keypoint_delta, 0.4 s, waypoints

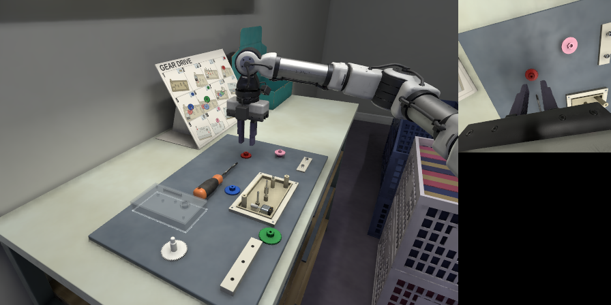R 51 345 733, 0 100 -1, 88 -1 -48, 24. Camera 418, 0 47 88, 100 0 0

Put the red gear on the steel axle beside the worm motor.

R500510508499500501499500501
